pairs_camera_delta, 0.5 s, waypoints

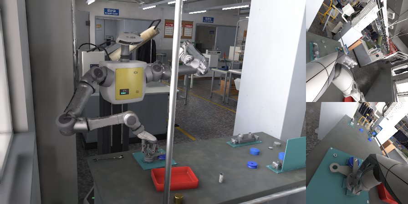R -22 289 1380, -6 97 25, 100 5 4, 0, tips 18 39 122, 19 62 124, 7 47 72, -11 45 64. L 256 -221 1497, -17 39 -91, -93 -37 2, 104, tips 9 10 133, 25 -112 135, 7 -113 135, -11 -113 131. Camera 678, 4 -97 -25

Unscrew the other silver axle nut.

R: position x=-1 y=+0 z=-1 rotation rx=+3.4 ry=-54.4 rz=-14.4 thumb thumb_x=+1 thumb_y=+10 thumb_z=-3 index index_x=+2 index_y=-10 index_z=-5 middle middle_x=+0 middle_y=+1 middle_z=-3 ring ring_x=+0 ring_y=+1 ring_z=-3 | L: position x=+1 y=+0 z=+0
